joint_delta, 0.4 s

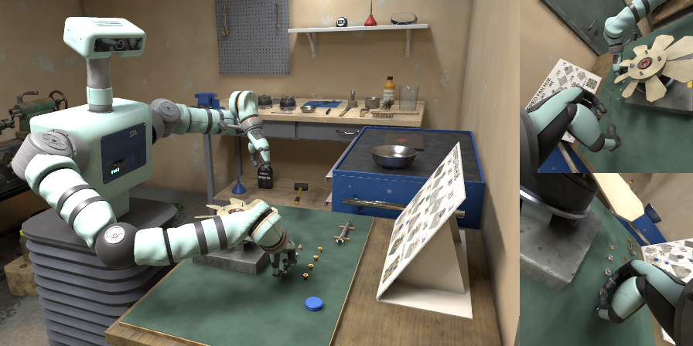R joints 62 30 -42 68 101 -78 -18, 582 -63 18, 0 0 -100, 27 96 0, 5, tips 14 26 91, 15 50 92, 5 36 62. L joints 53 66 -25 131 102 -98 62, 431 172 193, 0 0 -100, -82 58 0, 14, tips 14 -21 91, 14 -58 91, 5 -37 62. Torso joints 246. Base. Camera 885 -912 583, -37 87 -32, 93 37 -4

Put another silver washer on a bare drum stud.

R500500500500500500500496t501503498i501496498m500500498 L500500500500500500500501t500500500i500500500m500500500 B500500500
